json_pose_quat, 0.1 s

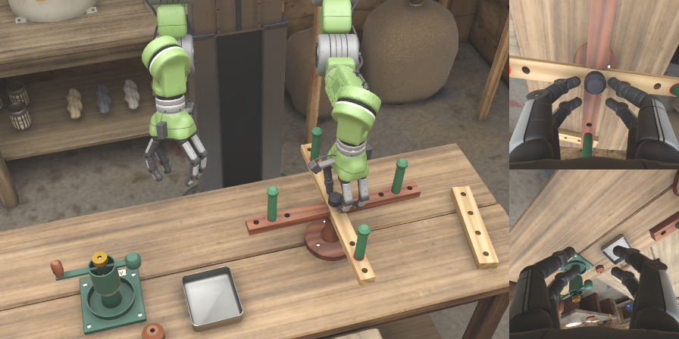R 424 -261 1002, 34 -6 -94, 58 80 16, 55, tips 19 -35 146, 18 36 147, -18 35 146, -18 -35 147. L 535 80 950, 0 0 -100, -100 -9 0, 39, tips 18 27 147, 18 -28 147, -18 -27 147, -18 27 147. Base. Camera 1383 -349 2003, -67 18 -72, 26 97 0
{"right": {"position": [0.424, -0.261, 1.002], "rotation": [0.171, 0.315, 0.933, 0.028], "gripper": 0.055, "thumb": [0.019, -0.035, 0.146], "index": [0.018, 0.036, 0.147], "middle": [-0.018, 0.035, 0.146], "ring": [-0.018, -0.035, 0.147]}, "left": {"position": [0.535, 0.080, 0.950], "rotation": [0.001, 0.739, -0.673, 0.000], "gripper": 0.039, "thumb": [0.018, 0.027, 0.147], "index": [0.018, -0.028, 0.147], "middle": [-0.018, -0.027, 0.147], "ring": [-0.018, 0.027, 0.147]}, "base": [0.000, 0.000, 0.000]}

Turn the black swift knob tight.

{"right": {"position": [0.424, -0.261, 1.001], "thumb": [0.019, -0.036, 0.146], "middle": [-0.018, 0.036, 0.146], "ring": [-0.018, -0.036, 0.147]}, "left": {"rotation": [0.001, 0.738, -0.675, 0.000], "gripper": 0.032, "thumb": [0.018, 0.021, 0.147], "index": [0.018, -0.022, 0.147], "middle": [-0.018, -0.022, 0.147], "ring": [-0.018, 0.021, 0.147]}}
